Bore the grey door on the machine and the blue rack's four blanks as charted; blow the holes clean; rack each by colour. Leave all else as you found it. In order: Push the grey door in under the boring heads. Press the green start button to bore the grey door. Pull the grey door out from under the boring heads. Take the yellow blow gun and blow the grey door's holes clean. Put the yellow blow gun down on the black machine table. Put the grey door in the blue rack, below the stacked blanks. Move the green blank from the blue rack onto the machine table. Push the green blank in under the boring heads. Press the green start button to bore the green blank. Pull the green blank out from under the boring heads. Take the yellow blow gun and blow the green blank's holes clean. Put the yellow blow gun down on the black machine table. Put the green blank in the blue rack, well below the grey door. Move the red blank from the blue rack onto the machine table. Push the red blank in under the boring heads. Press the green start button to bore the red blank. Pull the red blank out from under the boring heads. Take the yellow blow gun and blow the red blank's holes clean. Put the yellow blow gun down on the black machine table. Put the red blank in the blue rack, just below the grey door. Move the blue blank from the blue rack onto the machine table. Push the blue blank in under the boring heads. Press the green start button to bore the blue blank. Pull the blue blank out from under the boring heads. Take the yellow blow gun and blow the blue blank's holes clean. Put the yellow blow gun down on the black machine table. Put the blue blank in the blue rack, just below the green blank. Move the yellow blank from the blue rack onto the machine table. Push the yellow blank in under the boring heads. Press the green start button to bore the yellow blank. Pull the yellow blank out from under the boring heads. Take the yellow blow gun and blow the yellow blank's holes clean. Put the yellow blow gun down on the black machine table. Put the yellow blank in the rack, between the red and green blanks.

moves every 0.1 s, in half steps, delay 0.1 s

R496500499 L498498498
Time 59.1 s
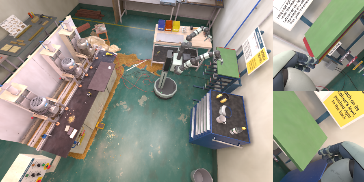C560 R780838559500600500598500480081t513490603i518589604m503590605r489590602e697839570 L782844683500600500402500521081t513510603i518411604m503411605r489410602e702832687

R496496499 L498496498
R496488499e504492499 L496490499e502490500
R498480500e500478500 L496478499e502478498
R496468501e500468500 L496466499e502468498
R496460499e508466499 L496458501e504464501
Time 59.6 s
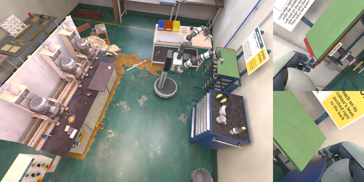C560 R780835559500600500598500480081t513490603i518589604m503590605r489590602e698837570 L782841683500600500402500521081t513510603i518411604m503411605r489410602e702830687

R496450499e518470497 L498450500e507462507
R498448498e528476495 L498446498e510462510
R498454500e516470497 L498454498e507462505
R498460500e504462499 L498460498e504460499
R496458499e502460500 L496458499e504460499
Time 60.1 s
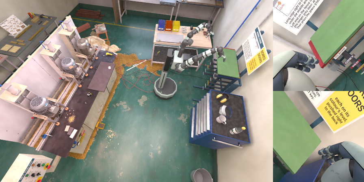C560 R780822559500600500598500480081t513490603i518589604m503590605r489590602e701828570 L782828684500600500402499521081t513510603i518411604m503411605r489410602e703819688

R493458497e504462499 L496456499e504460499
R496460499e502460500 L498458498e504460497
R498460500e502462500 L498460498e504460499
R498458498e506462497 L498456498e504460501
R495460497e500458500 L498458498e502458500
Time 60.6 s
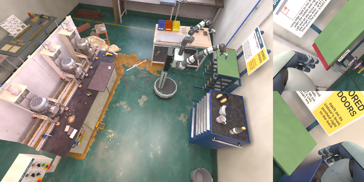C560 R780812559500600500598500480081t513490603i518589604m503590605r489590602e700816570 L782818683500600500402500521081t513510603i518411604m503411605r489410602e703808688

R496460499e502460500 L496460499e502460498
R494456501e504462499 L496456499e504460499
R496458499e506462499 L496456501e504460501
R496460499e502460500 L496458499e504460499
R498460498e504462499 L498458498e504460499
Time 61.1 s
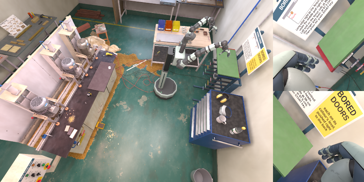C560 R780800559500600500598500480081t513490603i518589604m503590605r489590602e700805570 L782806684500600500402500521081t513510603i518411604m503411605r489410602e703796688

R496458499e504460499 L498456498e504458499
R496460499e504462499 L496458499e504460499
R496458501e504462499 L496458499e504460499
R496460499e502460500 L496460499e504460497
R496466499e488450502 L498464498e501456492
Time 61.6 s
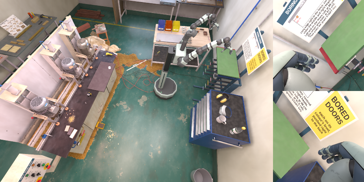C560 R780788559500600500598500480081t513490603i518589604m503590605r489590602e700793570 L782794684500600500402500521081t513510603i518411604m503411605r489410602e703785688

R496476499e482454503 L498474498e500462488
R494486499e492476501 L496486499e501480494
Le504496499
hold
hold
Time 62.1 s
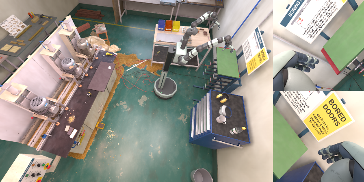C560 R780783559500600500598500480081t513490603i518589604m503590605r489590602e697784571 L782789683500600500402500521081t513510603i518411604m503411605r489410602e702777686

hold
hold
B500500499
B500500496
L496498499 B500500492
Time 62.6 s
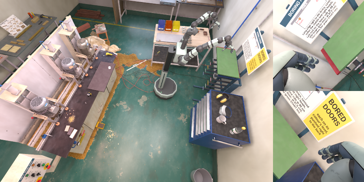C560 R780783558500600500598500480081t513490603i518589604m503590605r489590602e697784570 L782790683500600500402500521081t513510603i518411604m503411605r489410602e702777687

B500499488
B500499484
B500499479
B499499474
B499499470
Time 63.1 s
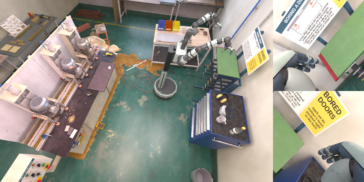C560 R775783550500600500596500474081t513490603i518589604m503590605r489590602e694784568 L785790675500600500404500527081t513510603i518411604m503411605r489410602e705777684

B500499467
B500499463
R498500498 B499499458
B499499454
B500498451
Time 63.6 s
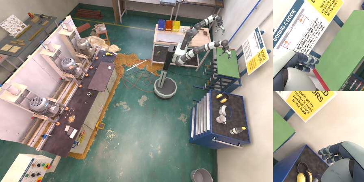C560 R764783535500600500592500462081t513490603i518589604m503590605r489590602e685784562 L789790658500600500408500539081t513510603i518411604m503411605r489410602e711777676

B500498448
B499498444
B499498441
L494498501 B499498438
B499498434
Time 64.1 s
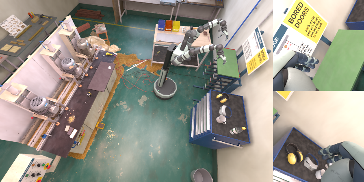C560 R739783511500600500581500442081t513490603i518589604m503590605r489590602e670784556 L791789625500600500419500559081t513510603i518411604m503411605r489410602e719777662

B499498431
B499497430
B499497426
B499497423
B499498423
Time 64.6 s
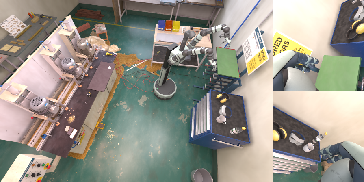C560 R704783491500600500563500422081t513490603i518589604m503590605r489590602e649784553 L785790587500600500438499578081t513510603i518411604m503411605r489410602e724777642

B499497420
B499497418
B499497417
B498497416
B498497416
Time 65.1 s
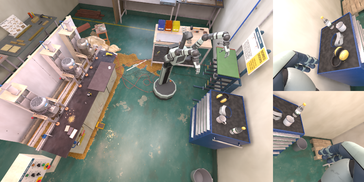C560 R658783481500600500536500407081t513490603i518589604m503590605r489590602e626784557 L764790547500600501464499593081t513510603i518411604m503411605r489410602e724777619

B499497414
B499497413
B499497413
B498497412
B499497414
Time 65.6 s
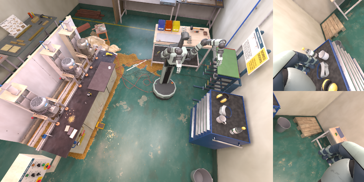C560 R609783486500600500504500400081t513490603i518589604m503590605r489590602e603784568 L731790514500600501497499600081t513510603i518411604m503411605r489410602e716777595

B499497414
B499498414
B498497414
B498497416
B499497418
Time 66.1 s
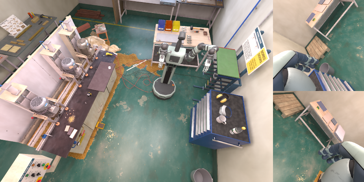C560 R568783504500600500474500403081t513490603i518589604m503590605r489590602e584784586 L693790495500600500526499597081t513510603i518411604m503411605r489410602e700777575

B499498418
B499497422
B499497423
B499498425
B499498427
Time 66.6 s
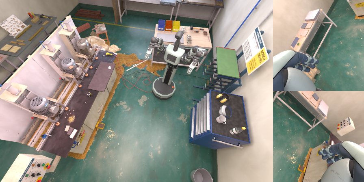C560 R530783538500600500444500417081t513490603i518589604m503590605r489590602e574784608 L645789489500600500557499582081t513510603i518411604m503411605r489410602e681777562

B499497429
B499497432
B499498434
B499498438
B499498441
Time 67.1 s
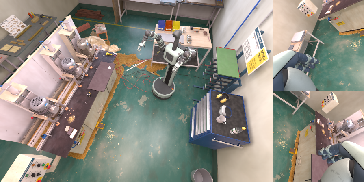C560 R510783572500600500424500435081t513490603i518589604m503590605r489590602e570784629 L608789495501600500576499565081t513510603i518411604m503411605r489410602e661777556

B499498445
B499499448
B499498451
B500498455
B500499459
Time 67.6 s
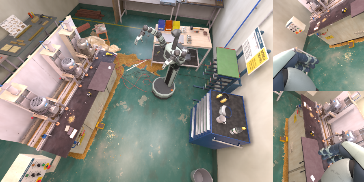C560 R501783601500600500413500451081t513490603i518589604m503590605r489590602e571784645 L581789505501600500588500548081t513510603i518411604m503411605r489410602e645777555

B500499462
B499499467
B499499471
B500499476
B500499480
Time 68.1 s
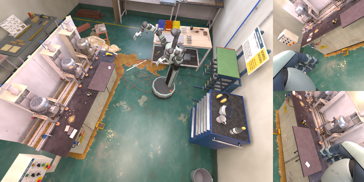C560 R498783621500600500407500463081t513490603i518589604m503590605r489590602e574784655 L565789515501600500593500536081t513510603i518411604m503411605r489410602e635777556

B500499483
B500500488
B500500493
hold
hold
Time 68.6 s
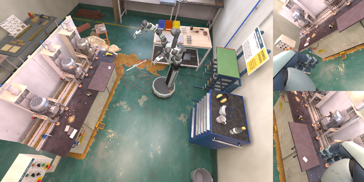C560 R497783628500600500405500467081t513490603i518589604m503590605r489590602e575784659 L560789519501600500595500532081t513510603i518411604m503411605r489410602e630777557

hold
hold
hold
R501510506494504499500 L500510502504496501500
R502524510487512496500 L498524502511490504500e490498514
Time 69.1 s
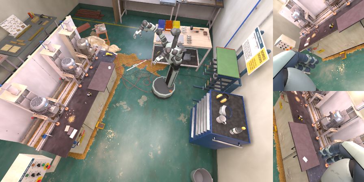C560 R498783628500600500405500467081t513490603i518589604m503590605r489590602e575784660 L560789519500600500595500532081t513510603i518411604m503411605r489410602e630777557

R503544516481520493500 L499540504519480507500e485496529
R503560520472526491500 L499556504528472509500
R504570524468530489500 L497566505532470511500
R502576524465532488500 L497570505532468511500
R502578522465534488500 L496572503534466510500
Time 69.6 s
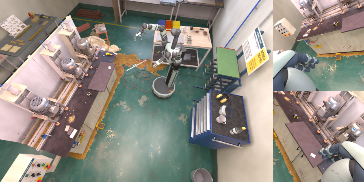C560 R498798631506597476401503490081t513490603i518589604m503590605r489590602e584778671 L558804520490597523585496552081t513510603i518411604m503411605r489410602e628776566

R501578520465534488500 L494574501534466510500e470506525
R503578518465532488500 L496576501534466510500e467508520
R503578518465532488500 L496576503535466512500e474506515
R505578519465532488500 L499574504535468512500e469510509
R508576521465534488500 L501572504532468511500e466512504
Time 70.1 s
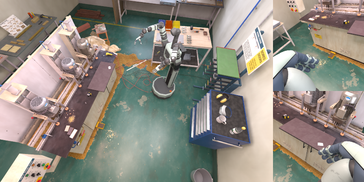C560 R498818634505584447402515515081t513490603i518589604m503590605r489590602e584780693 L556822521471584545568485572081t513510603i518411604m503411605r489410602e622777572

R507578519465534486500e475536567 L499576504534466510500e473510497
R505578517465532488500e467546567 L497574505534466510500e480508487
R505580515465532488500e461558570 L496576503534468510500e481508481
R505578515465532488500e457568566 L497576505535468512500e479510475
R507578515465534488500e458576562 L499576504535466512500
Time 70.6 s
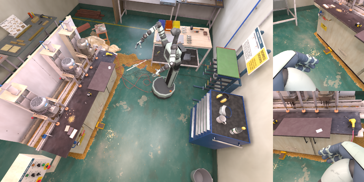C560 R499839638493562422414535536081t513490603i518589604m503590605r489590602e578791712 L554842523447563557546465582081t513510603i518411604m503411605r489410602e615779571

R507578515467534487500e460580553 L499574504534466510500
R507578517467532487500e467578544 L499576506534468510500
R507576515465532488500e477566534 L497576507533468513500
R506576513465532488500e482556525 L497574507533466513500
R508576513465532488500e483552519 L497574507534468510500
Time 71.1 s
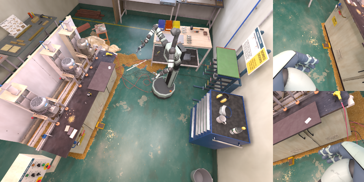C560 R499862643469534411435561546081t513490603i518589604m503590605r489590602e569812727 L551864524421534551524440576081t513510603i518411604m503411605r489410602e609784561

R508580513465534488500e482552515 L497576507536468510500
R506578511465532488500 L497576507534466510500e475546435
R506578511465532488500 L497576507535466512500
R506576511465534488500 L495574509535466512500
R508578511465534488500 L495576509534466510500
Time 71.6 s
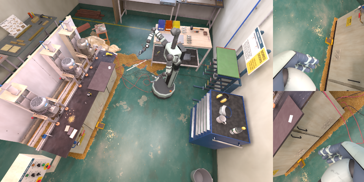C560 R500883646444510417457582539081t513490603i518589604m503590605r489590602e564826731 L549885526405510531510418557081t513510603i518411604m503411605r489410602e602795544

R508578511465532488500 L495574509532468511500
R506578511465532488500 L495572509533468513500
R506576511465532488500 L495572509535466512500e470584467
R506574509465532488500 L493572509535468512500e468582479
R508574509465532488500 L494572511535468512500
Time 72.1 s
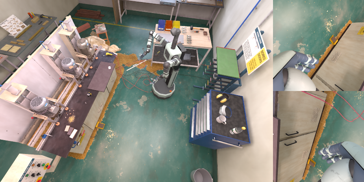C560 R500904650421495438478595520081t513490603i518589604m503590605r489590602e557839729 L546905527400495500505405530081t513510603i518411604m503411605r489410602e594816531

R508572509468532489500 L495570509534468510500
R506566509470528489500 L495562509530470509500
R505548505476522492500 L497546507522478508500
R505530503485514496500 L501528504515488506500
R504514501491506497500 L502514502509494503500
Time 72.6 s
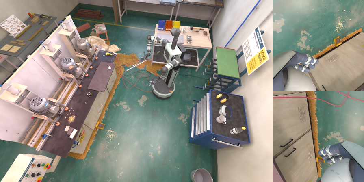C560 R501921653408490463490599498081t513490603i518589604m503590605r489590602e550852720 L544921528404489473510401505081t513510603i518411604m503411605r489410602e590835527

hold
R504498501500500500500
L504498501
hold
R502500500
hold
